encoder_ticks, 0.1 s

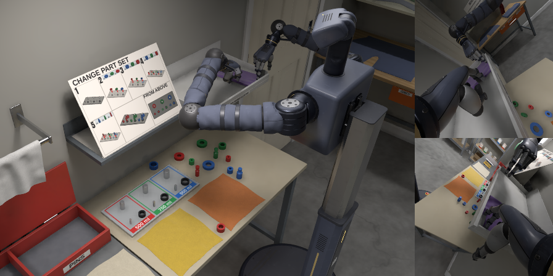R joints 56 58 -45 94 106 -88 -59, 494 -276 395, 0 0 -100, 0 100 0, 79, tips 9 -11 123, 21 102 125, 4 63 125, -9 33 67, -20 33 63. L joints 80 37 -71 107 98 -59 -25, 482 0 464, 12 -17 -98, -1 99 -17, 31, tips 21 -44 81, 21 -88 125, 4 -92 125, -10 -40 66, -23 -38 59. Torso joints 901. Base. Camera -466 1330 1431, 49 -62 -62, -76 -65 4
2690,2709,1536,3116,3256,1047,1372,79,9,-11,123,21,102,125,4,63,125,-9,33,67,-20,33,63,2959,2466,1245,3264,3161,1375,1763,31,21,-44,81,21,-88,125,4,-92,125,-10,-40,66,-23,-38,59,901,0,0,2048

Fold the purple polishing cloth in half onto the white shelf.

2689,2708,1535,3114,3255,1046,1372,75,8,-11,123,22,93,126,4,64,125,-10,33,67,-18,34,63,2959,2465,1245,3262,3161,1374,1763,31,21,-44,81,21,-87,126,4,-92,125,-10,-40,67,-22,-38,59,901,0,0,2048
